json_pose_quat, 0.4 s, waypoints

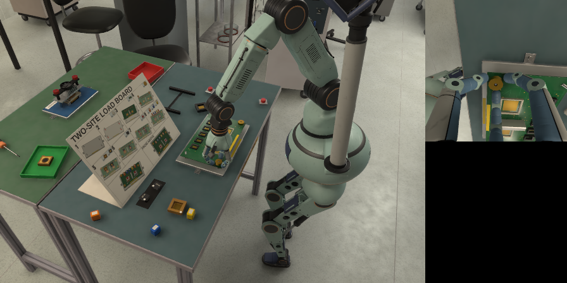R 322 241 48, 0 0 -100, 81 -59 0, 33, tips 0 -25 147, 21 12 147, -21 12 147. Base. Camera 160 1122 987, 15 -71 -68, -98 -21 1
{"arm": {"position": [0.322, 0.241, 0.048], "rotation": [0.000, -0.892, -0.452, 0.001], "gripper": 0.033, "thumb": [0.000, -0.025, 0.147], "index": [0.021, 0.012, 0.147], "middle": [-0.021, 0.012, 0.147]}, "base": [0.000, 0.000, 0.000]}

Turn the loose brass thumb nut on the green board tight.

{"arm": {"position": [0.322, 0.241, 0.049], "rotation": [0.000, -0.583, -0.812, 0.000]}}
